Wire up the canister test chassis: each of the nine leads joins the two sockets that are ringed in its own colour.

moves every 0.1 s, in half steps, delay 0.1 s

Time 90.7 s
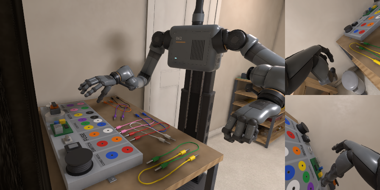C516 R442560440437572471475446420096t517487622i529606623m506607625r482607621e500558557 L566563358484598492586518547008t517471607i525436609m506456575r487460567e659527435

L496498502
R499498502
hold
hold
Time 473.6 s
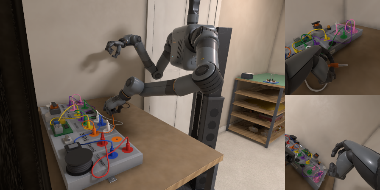C516 R446518532468584455449445433009t517529608i526564609m506544575r487540567e527554604 L459590471492591541595495530001t516467607i525444608m506455563r486457556e559528408

L506448464483522527500e535458474
L505442461479520527500t503490496i499509495
L505440461479518527500t503488495i499511494
L503438457477518526500t503489496i499510495
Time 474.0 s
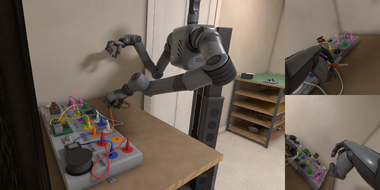C516 R446518532468584455449445433009t517529608i526564609m506544575r487540567e527554604 L460579463479593530597517514000t516467607i525444608m506455563r486457556e566518403

L502440454476516523500i499510494
L501438449475514525500i499510495
L500440443474512524500t503490496i499509495
L497442437474512524500t504488495i499511494
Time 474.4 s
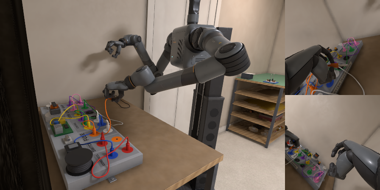C516 R446518532468584455449445433009t517529608i526564609m506544575r487540567e527554604 L460566452465592517593536498000t515466607i525444609m506455563r486457556e573509399

L493446432472512523500t503489495i499510494
L488456427472510523500t504488495i499511494
L483460424470508522500t504487494i499512493
L481464420471508520500t505485493i499514491
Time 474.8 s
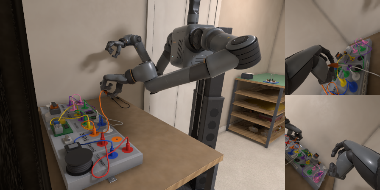C516 R446518532468584455449445433009t517529608i526564609m506544575r487540567e527554604 L457554436450586502585550482000t515466607i525444609m506455563r486457556e581503399

L481466420472506518500t505483492i499515490
L481468420473506517500t505482491i499517489
L481468420471506517500
L485470421472506515500
